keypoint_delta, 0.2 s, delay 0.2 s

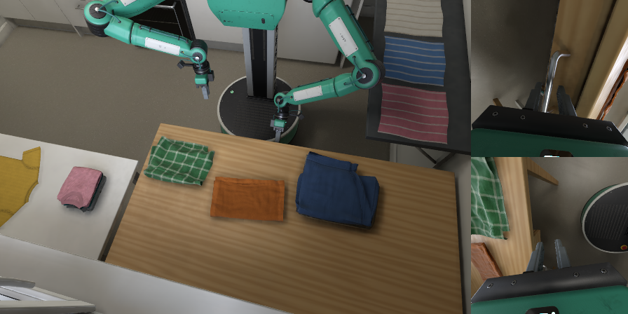R -231 1067 832, -1 97 -25, 6 25 97, 22. L 78 1272 677, -17 70 -69, -18 -71 -68, 30. Base. Camera 1984, -9 90 43, 100 9 0

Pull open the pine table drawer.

R500500500500501500500500500 L499506493500500500500500500 B500500500
